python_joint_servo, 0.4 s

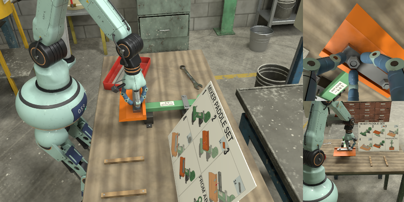R joints 14 13 117 4 42 -135, 392 -100 123, 1 0 -100, -47 88 0, 29, tips 0 -22 147, 20 11 146, -20 11 146. Torso joints 274. Base. Camera 683 -880 783, -22 75 -62, 97 24 -4
arm.servo_j([0.250, 0.228, 2.045, 0.061, 0.729, -2.354])
arm.gripper.move(0.029)
arm.move_thumb(0.000, -0.022, 0.147)
arm.move_index(0.020, 0.011, 0.146)
arm.move_middle(-0.020, 0.011, 0.146)
torso.move(0.274)
base.move(0.000, 0.000, 0.000)

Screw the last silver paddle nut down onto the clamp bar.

arm.servo_j([0.250, 0.228, 2.045, 0.061, 0.728, -2.351])
arm.gripper.move(0.018)
arm.move_thumb(0.000, -0.015, 0.147)
arm.move_index(0.014, 0.008, 0.146)
arm.move_middle(-0.016, 0.008, 0.146)
